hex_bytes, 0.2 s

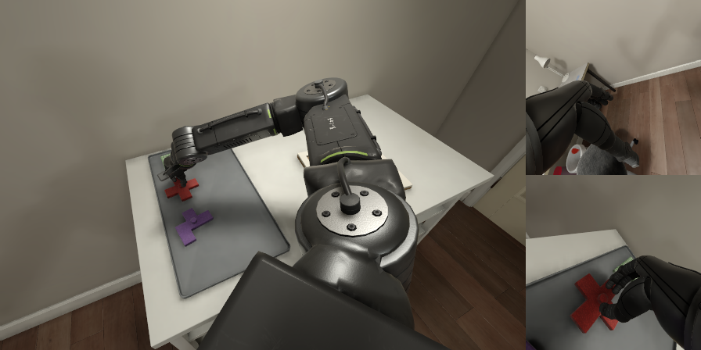R -239 524 483, 0 100 0, -72 0 69, 22, tips 13 22 104, 20 56 105, 5 57 105, -8 34 55, -18 33 50. L -402 311 -329, 0 100 0, 87 0 -49, 81, tips 13 10 103, 18 -89 104, 3 -90 105, -11 -90 102, -24 -88 86. Base. Head -61 46. Camera 1366, 0 72 69, 100 0 0

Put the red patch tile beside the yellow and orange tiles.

8027FE83C800800800C5A8028227FA8007ED7FF8017ED7FA800800800800800800800800800800800800000800800800800800800800800800800800800800800800800800800800800
